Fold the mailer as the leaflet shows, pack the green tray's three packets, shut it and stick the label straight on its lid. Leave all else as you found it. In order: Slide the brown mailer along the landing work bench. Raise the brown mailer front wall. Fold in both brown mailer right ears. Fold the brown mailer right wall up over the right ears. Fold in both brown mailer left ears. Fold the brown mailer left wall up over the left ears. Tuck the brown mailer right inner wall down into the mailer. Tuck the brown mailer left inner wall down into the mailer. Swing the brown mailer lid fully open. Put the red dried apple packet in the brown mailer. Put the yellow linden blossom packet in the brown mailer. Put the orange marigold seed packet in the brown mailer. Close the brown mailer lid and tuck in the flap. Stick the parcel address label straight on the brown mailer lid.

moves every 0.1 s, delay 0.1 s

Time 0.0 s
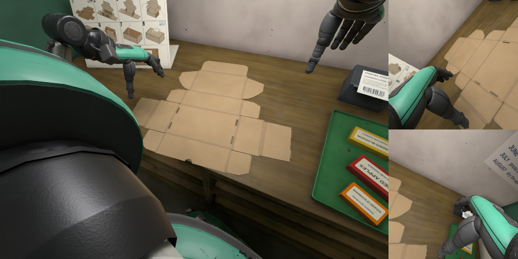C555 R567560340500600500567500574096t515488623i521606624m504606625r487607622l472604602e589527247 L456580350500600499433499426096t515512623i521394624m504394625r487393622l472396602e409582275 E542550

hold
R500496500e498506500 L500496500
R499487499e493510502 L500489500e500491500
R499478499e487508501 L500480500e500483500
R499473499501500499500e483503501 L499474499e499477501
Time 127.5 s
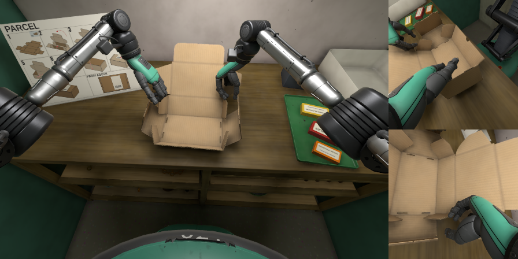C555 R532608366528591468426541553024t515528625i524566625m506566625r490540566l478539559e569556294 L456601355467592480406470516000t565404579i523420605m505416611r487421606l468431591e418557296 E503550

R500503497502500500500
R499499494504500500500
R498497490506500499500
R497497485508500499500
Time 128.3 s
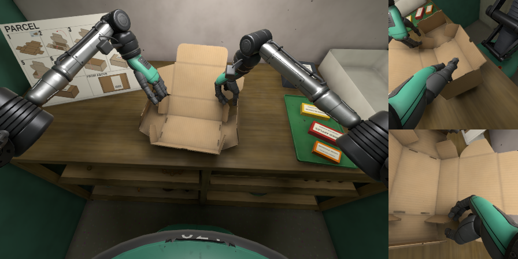C555 R531609360529594480427535559024t515528625i524566626m506566625r490540566l478539559e581563286 L456601355467592480406470516000t565404579i523420605m505416611r487421606l468431591e418557296 E503550

R499500495503500500500
R499500498501500500500 L500499500
hold
R500500500
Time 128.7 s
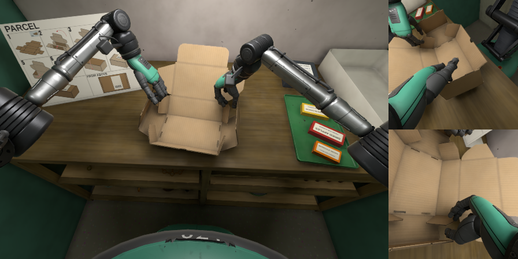C555 R530609357530595487427531561024t515528625i524566626m506566626r490540566l478539559e585564284 L456601355467592480406470516000t565404579i523420605m505416611r487421606l468431591e418557296 E503550

hold
hold
R500499500
hold
R500499500
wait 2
R500496501
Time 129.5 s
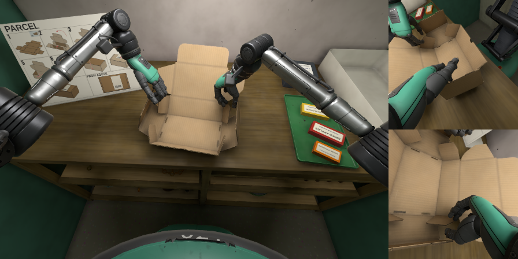C555 R530609357530595487427531561024t515528625i524566626m506566626r490540566l478539559e585563284 L456601355467592480406470516000t565404579i523420605m505416611r487421606l468431591e418557296 E503550

R499492503499499500500
R498489505495493502500
R497491504490486503500
R496493504486480504500
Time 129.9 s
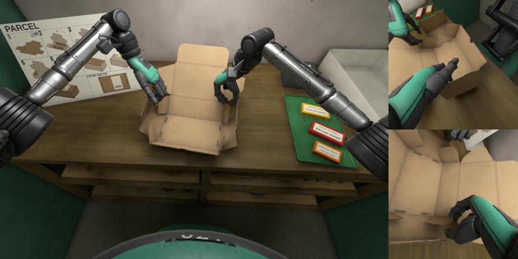C555 R530606358529594485423532555024t515528625i524566626m506566626r490540566l478539559e583562286 L456601355467592480406470516000t565404579i523420605m505416611r487421606l468431591e418557296 E503550

R496497502485478505500
R496503501486480505500
R497509499489484504500
R498514497494491502500
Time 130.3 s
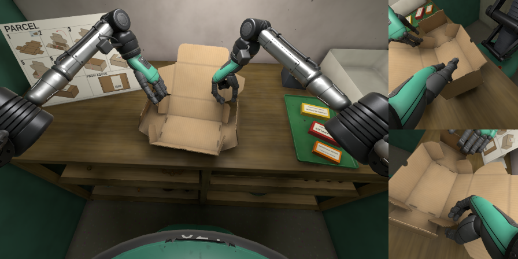C555 R528605358529592474409535524024t515528625i524566626m506566626r490540566l478539559e573557292 L456601355467592480406470516000t565404579i523420605m505416611r487421606l468431591e418557296 E503550

R500517497
R500517497
R500513498500500500500
Rt500500499
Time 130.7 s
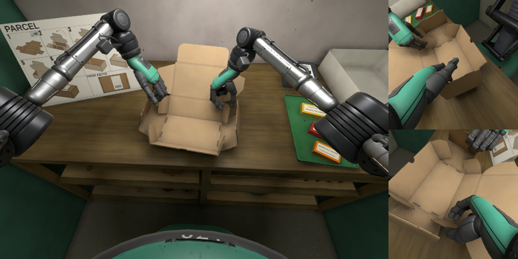C555 R528611357529592472408535518024t515528625i524566626m506566626r490540566l478539559e569557293 L456601355467592480406470516000t565404579i523420605m505416611r487421606l468431591e418557296 E503550

R500502499
hold
hold
Rt500502500i500497500m500497500
R500500500t500504500i500495500m500495500
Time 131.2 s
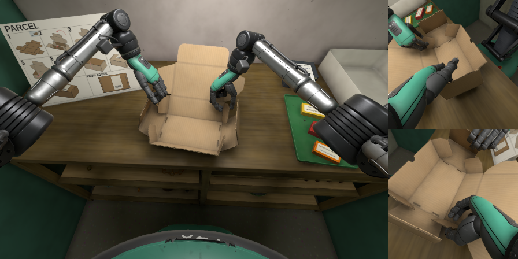C555 R528613357529592472408534518024t515528624i524566626m506566626r490540566l478539559e569558293 L456601355467592480406470516000t565404579i523420605m505416611r487421606l468431591e418557296 E503550

Ri500495500m500494500
Rt499504500i500494500m500494500
Rt499503500i500494500m500494500
Rt500503501i500494500m500494500
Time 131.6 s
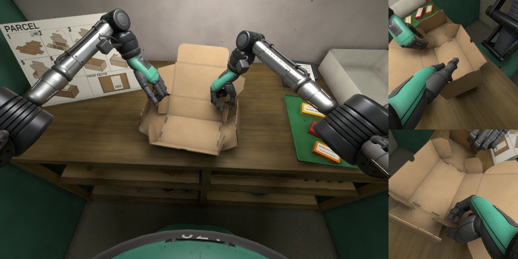C555 R528613357529592472408534518015t516531624i524561626m506561626r490540566l478539559e569558293 L456601355467592480406470516000t565404579i523420605m505416611r487421606l468431591e418557296 E503550

Rt500504500i500494499m500494499
Rt500505500i500494500m500494500
Rt500504499i500499500m500498499
Rt501509497i499498498m499496497r500500498l501500499
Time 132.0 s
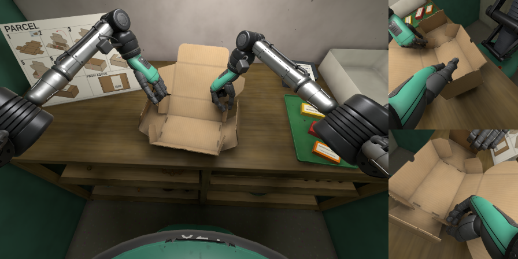C555 R528613357529592472408534518006t515534625i524554625m507555626r490540566l478539559e569558293 L456601355467592480406470516000t565404579i523420605m505416611r487421606l468431591e418557296 E503550

Rt501513495i499496497m499494495r500500497l501500497
Rt501513496i499495498m499492496
Rt501511496i499494498r500500497l501500497
Rr500500497
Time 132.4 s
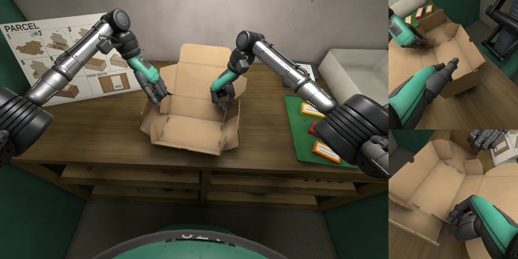C555 R528613357529592472408534518000t515538623i524553625m506554625r490540564l479539557e569558293 L456601355467592480406470516000t565404579i523420605m505416611r487421606l468431591e418557296 E503550

Rl500500498
Rr500500497l500500498
hold
Rr500501497l500501498
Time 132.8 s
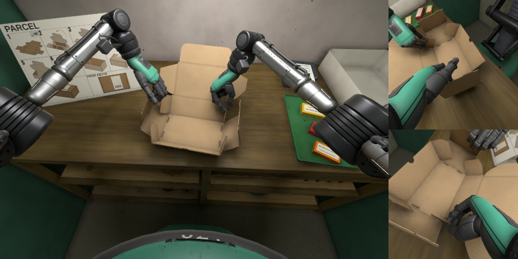C555 R528613357529592472408534518000t515538624i524552625m506553625r490540560l479539555e569558293 L456601355467592480406470516000t565404579i523420605m505416611r487421606l468431591e418557296 E503550

hold
R500500499503499499500
R499499497507498498500t500511497r500501498l500501498
R498499495511497498500
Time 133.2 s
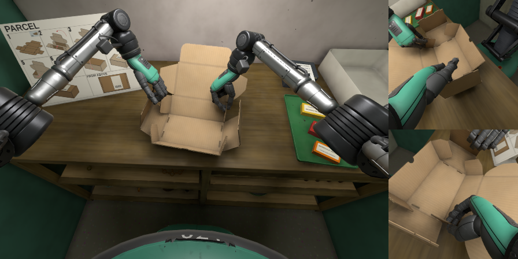C555 R528613357529592472408534518000t515538624i524552625m506553625r490541558l479540553e569559292 L456601355467592480406470516000t565404579i523420605m505416611r487421606l468431591e418557296 E503550

R497499493514497498500
R497500492515496498500t500512496i498494498m500493497r499502499l500501500
R497501491515496498500
R498502492515497498500
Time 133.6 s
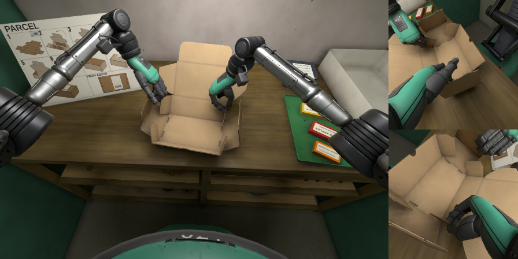C555 R527613355533594492408534520000t515538624i524552625m506552625r490542556l478541551e578563288 L456601355467592480406470516000t565404579i523420605m505416611r487421606l468431591e418557296 E503550

R498503492515497498500
R499503494512497498500
R499504495509497499500
R500503498505499499500
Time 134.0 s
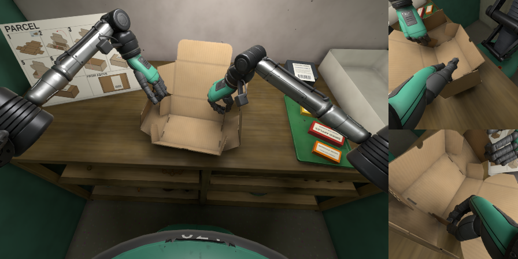C555 R526613353535593511408532523000t515537624i523551625m507551625r490543556l478542551e586566282 L456601355467592480406470516000t565404579i523420605m505416611r487421606l468431591e418557296 E503550

R500503499t501514495m499496498
R501503500500500500500
hold
R501503501
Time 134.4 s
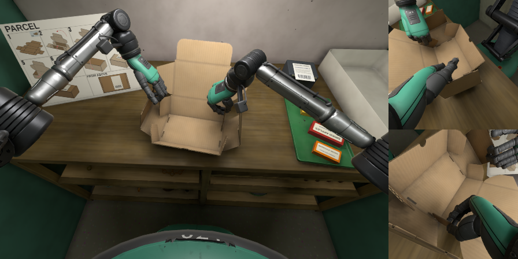C555 R526613352536592518408531523000t515537624i523551625m506550624r490543556l478542551e587567280 L456601355467592480406470516000t565404579i523420605m505416611r487421606l468431591e418557296 E503550

hold
R501503499500501499500 L501502502499501500500
R502503497501502498500 L502503505498503500500
R503503494502503498500 L503504508497505501500
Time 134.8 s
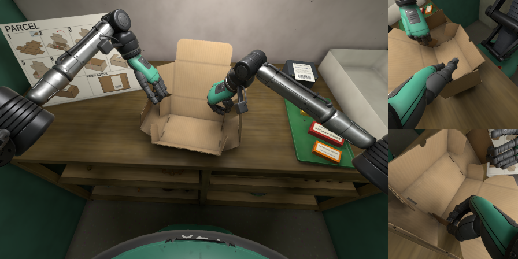C555 R526613352536592518408531524000t515537624i523551625m506551624r490543556l478542551e588567280 L456601356467592480406470517000t565404579i523420605m505416611r487421606l468431591e418556297 E503550

R503503492503504498500 L504505509497506501500
R503503492503504499500e508500495 L504504508497505500500
R502503494502503499500 L503503506498504500500
R502503497
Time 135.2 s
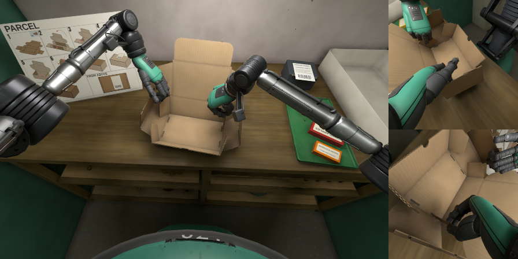C555 R526613349538590520410532529000t514537624i523551625m506551625r490543556l478542551e590567278 L457603358465591478408470524000t565404579i523420605m505416611r487421606l468431591e426553300 E503550

L501500501
hold
R501502500
L500501501500501500500
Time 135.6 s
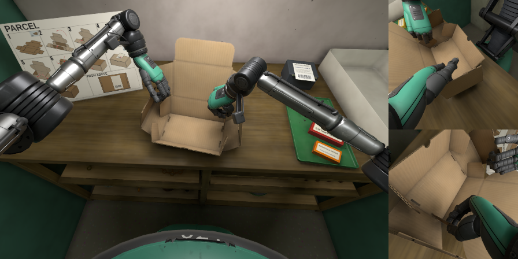C555 R527613348539590521410532531000t515537624i523551625m506551624r490543556l478542551e591567278 L458603359465591478408471526000t565404579i523420605m505416611r487421606l468431591e428552301 E503550

L502504504498502501500
L503507507497502501500
L504510506
L502511503
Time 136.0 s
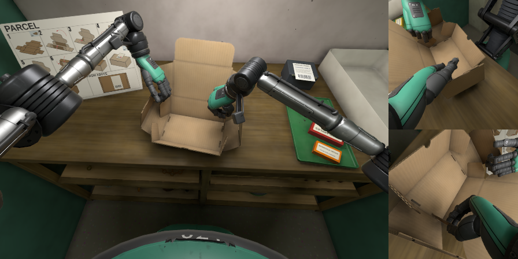C555 R527613348539590521410532531000t515537624i523551625m506551624r490543556l478542551e591567277 L458605361463590477409471529000t565404579i523420605m505416611r487421606l468431591e433550303 E503550

L500509501500501500500
L500507501
L502503500
L504501497
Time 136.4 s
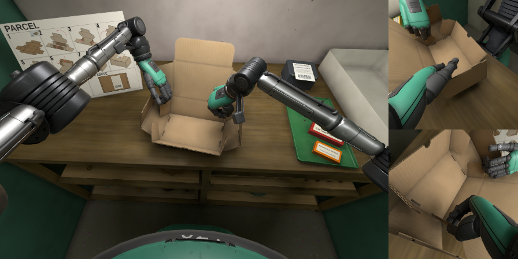C555 R527613348539590521410532531000t515537624i523551625m506551624r490543556l478542551e591567278 L459609361463590477409471530000t565404579i523420605m505416611r487422606l468431591e437549304 E503550

Rm500496499 L506501495501500500500
L507501495
L507501496501500500500
L506501497
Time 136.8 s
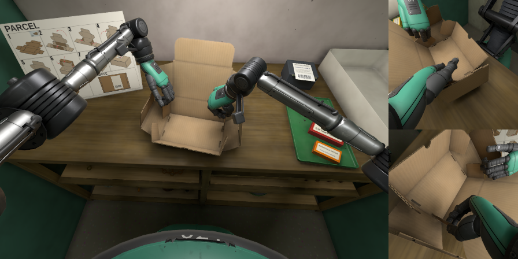C555 R527613348539590521410532531000t515537624i523551625m506551625r490543556l478542551e591567278 L461609360464591478409471530000t565404579i523420605m505416611r487422605l468431591e434552303 E503550

hold
hold
Lm500499501r500499501
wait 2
R502503498500502500500 L500503497502500500500r500498501
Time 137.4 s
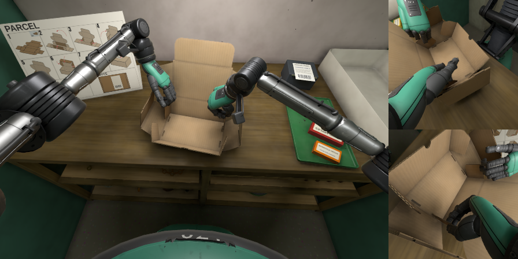C555 R527613348539590521410532531000t515537624i523551625m506551625r490543556l478542551e591567278 L462609359464591478409471529000t565404579i523420605m505416611r487422606l468431591e433553302 E503550

R502504495502503500500 L499504493505500499500
R501505492503502499500 L497505490507500499500m499499500
R500506492503501498500 L496506488509500499500
R500507492503501498500 L496507487509500499500
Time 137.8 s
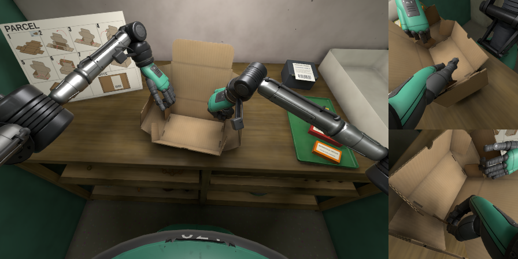C555 R526614346540589523411531534000t515537624i523551625m506552625r490543556l478542551e593568276 L462609357466593486408470527000t565404579i523420605m505416611r487422606l468431591e426557299 E503550

R500507492503501499500 L497507487509500498500e471511482
R500507493503501499500 L497508488508500498500m501501500
R501507494502501499500 L498508490507500499500
R501506495502501499500 L498507492506500499500
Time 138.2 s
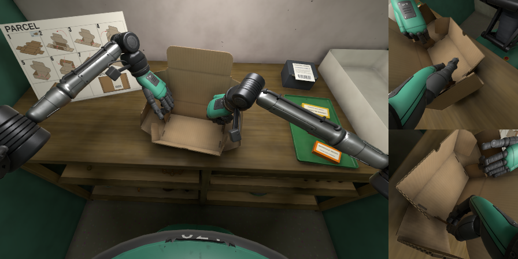C555 R526616343541587528412530536000t515537624i523551625m506552625r490543556l478542551e594570273 L461612352469595498407470523000t565404579i523420605m505416611r487422606l468431591e414562292 E503550

R501505497t499514495 L498506494505500499500
R501504499500500499500 L499504496
Lr500499500
hold
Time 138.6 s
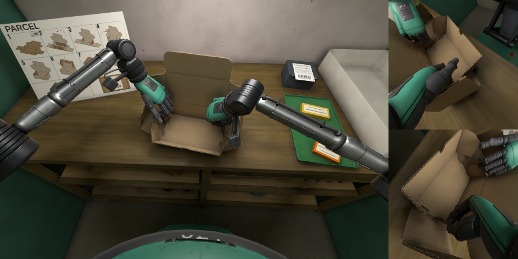C555 R525617342541586530412530536000t515537624i523551625m506552625r490543556l478542551e595570272 L460613350470595504407470521000t565404579i523420605m505416611r487422606l468431591e409565287 E503550

L499502500
L499501500
L499495499r500499501
L498488496501500501500
L494480484506500499500
L489479470513500497500r500501500
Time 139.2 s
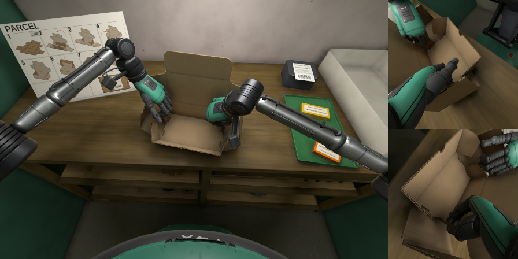C555 R525617341541586530412530536000t515537624i523551625m506552625r490543556l478542551e595570272 L460611349470595504407469521000t565404579i523420605m505416611r487420606l468431591e408564287 E503550

L485485465520500495500
L485494468524500494500
L488499474522500495500
L492500481517500496500
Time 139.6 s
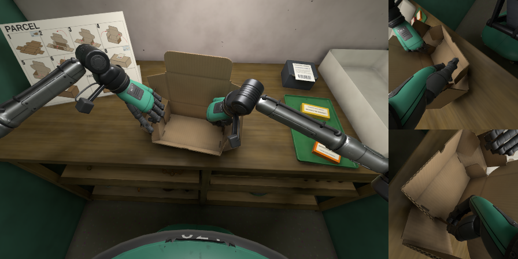C555 R526617342541586530412530536000t515537624i523551625m506552625r490543556l478542551e595570272 L455605338475593528405471513000t565404579i523420605m505416611r487421606l468431591e390562270 E503550

L496499490509500498500
L499500497503500499500
hold
hold
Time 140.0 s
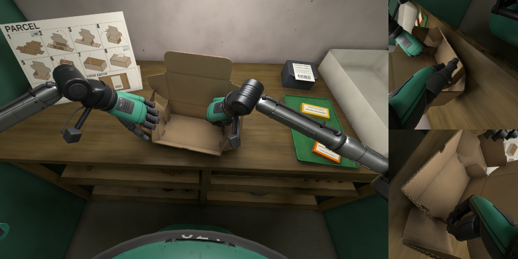C555 R526617342541586530412530536000t515537624i523551625m506552625r490543556l478542551e595570272 L453604333479588543404473508000t565404579i523420605m505416611r487421606l468431591e381557259 E503550

L501505501
L501510501500501500500
L501513501
L500513501
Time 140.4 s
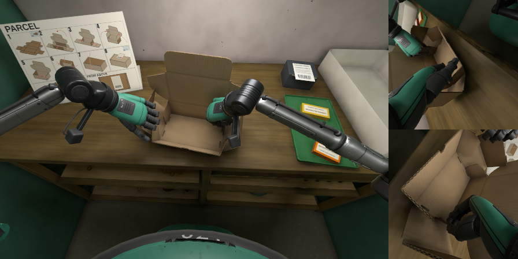C555 R526617341541586530412530536000t515537624i523551625m506552625r490543556l478542551e595570272 L453607334479588543404473509000t565404579i523420605m505416611r487421606l468431591e382558259 E503550

Rt499514495i500496498 L500510500
L501507501
L503504504499500500500
L505502508498500501500m500498501
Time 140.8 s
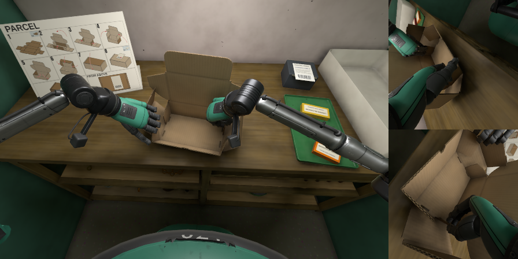C555 R526617341541586530412530536000t515537624i524551624m506552625r490543556l478542551e595570272 L453610334479588543404473509000t565404579i523420605m505418610r487421606l468431591e382559259 E503550

L507502513495500502500
L509502517491500503500m500496501
L509503517490500503500m500496501
L508504515490500503500
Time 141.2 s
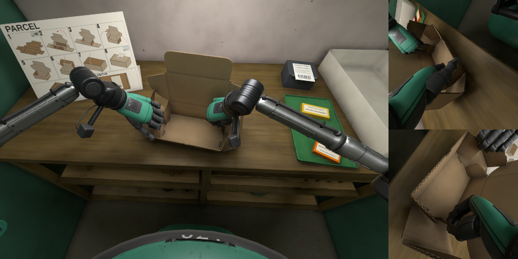C555 R526617342541586530412530536000t515537624i524551624m506552625r490543556l478542551e595570272 L456611338478590537404473511000t565404579i523420604m505417611r487421606l468431591e388563265 E503550

L507505513491500503500i500499501
L506506513491500503500m500501500
L505506513491500503500
L504507512491500503500i500498502
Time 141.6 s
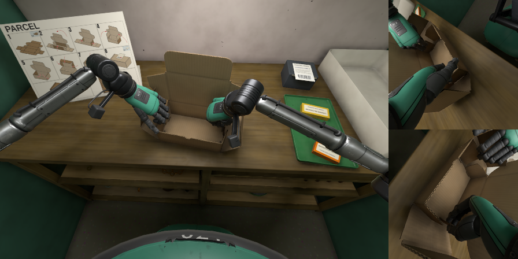C555 R526617342541586530412530536000t515537624i524551624m506552625r490543556l478542551e595570272 L458612344475594525405471515000t565404579i523421604m505414611r487421606l468431591e396566275 E503550

L503506510493500503500i501497502
L502505507495500502500
L501506505496500502500
L501507504496500502500
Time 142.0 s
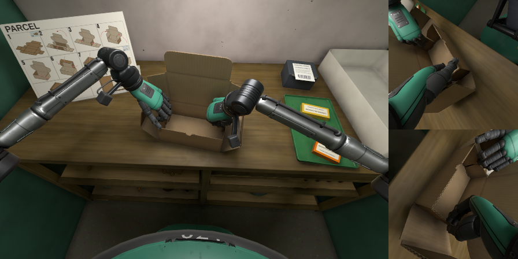C555 R526617342541586530412530536000t515537624i524551624m506552625r490543556l478542551e595570272 L460613347473595516406471517000t565404579i523421605m505415611r487421606l468431591e402567281 E503550

L500509504496501503500
L500511504495501503500i499496502
L500511503495501503500
L500510501
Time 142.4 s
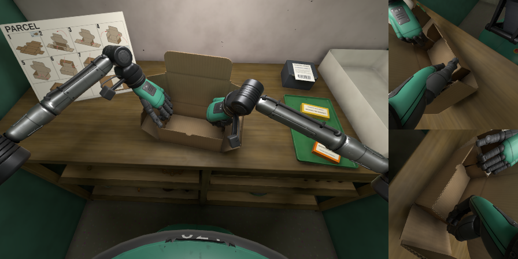C555 R526617342541586530412530536000t514537624i524551624m506552625r490543556l478542551e595570272 L460614349473596511406471520000t565404579i523421604m505415611r487421606l468431591e406566284 E503550

L499509500498501503500
L498509500i501496502
L498509500499500503500i502496502
hold
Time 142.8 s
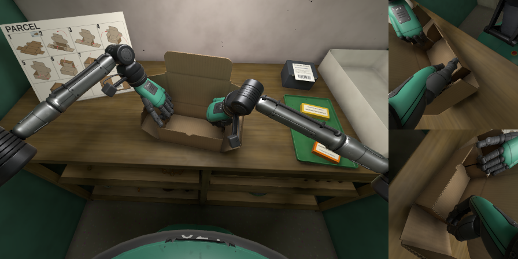C555 R526617342541586530412530536000t514537624i524551624m506552625r490543556l478542551e595570272 L461615350473596508407472522000t565404579i522420605m505416611r487423605l468431591e408566286 E503550

Rt500511496i499497499m500497498 Lr499498502
Rt500504499i500499500m500499500 Li502496502r499497502
Rt500499500i500501500m500501500
Rt500499500i500501500m500501500 Li503497502r498497502
Rt500498500i500502500m500502500
Rt500498500i500503500m500503500 Li503497503
Rt500495500i501507500m500508500r500499501l500499501 Lr498496502
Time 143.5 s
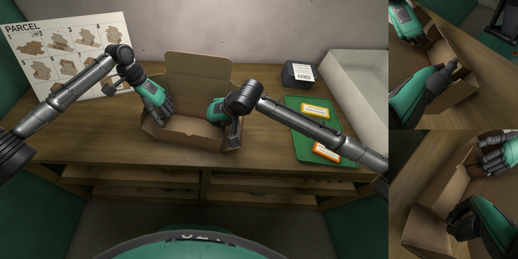C555 R526617342542586529412530536003t514535624i524553625m507554625r490543556l478542551e595570272 L461615350473596508407472522000t565404579i523420605m505416611r487423605l468431591e408566286 E503550

Rt500490500i500513500m500515500r500499502l500500503
Rt501489500i500514501m500514500r500498506l500499504
Rt501493500r500499504l501497504 Li501496502m500499500
Rr500497504l501498505
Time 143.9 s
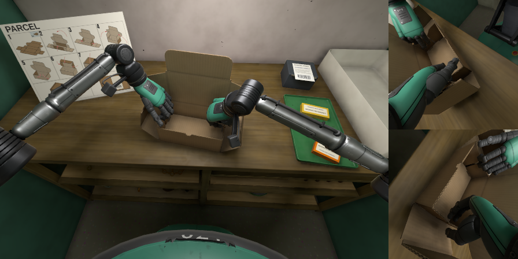C555 R526618342542586529412531536020t514528624i524562625m507565625r490542558l478541553e594570272 L461614350473596508406472522000t565404579i524420605m505416611r487423605l468431591e408566286 E503550

Ri500502500r500498503l501499503 Lr498496502
Rr500499503 Lr499496503
R500500501l500500502
R499497500r500501502 Lr499495503
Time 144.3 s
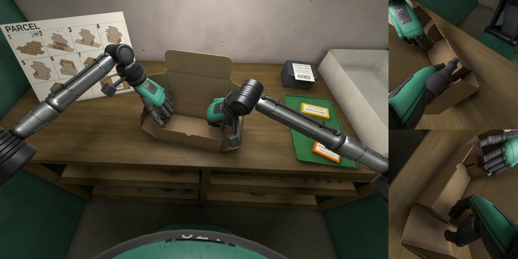C555 R526618342542586529412530536032t515523624i524570625m507570625r490539564l479539558e594570272 L461614350473596508406472522000t565404579i523420605m505415611r487422605l468431591e408566286 E503550

R498487497 Lm500501500
R495474494l501500500
R493458492
R495449491498500502500r500500501
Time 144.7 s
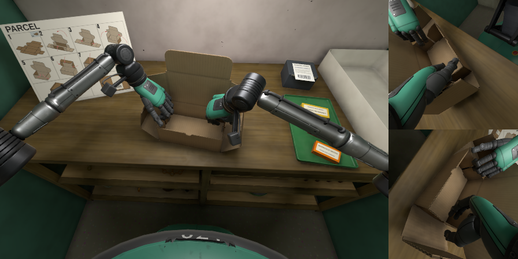C555 R524610339542586529412530536032t515523624i524570625m507570625r490540565l479539560e595569273 L461614350473596508406472522000t565404579i523420605m505416611r487422606l468431591e407566285 E503550

R508453491493500510500 Li501496501
R523462491487500517500
R533472492483499522500
R537480492483499524500
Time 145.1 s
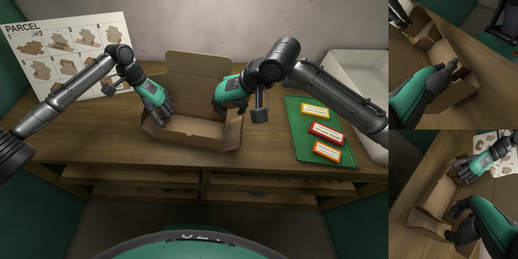C555 R527594335531593522409522534032t515523624i524570625m507570625r490540566l479539559e600564272 L461615350473596508406472522000t565404579i523419605m505416611r487422606l468431591e408566285 E503550

R539490493487499526500 Li501498502
R539500493492498528500
R537516494499499528500
R533529495504500527500
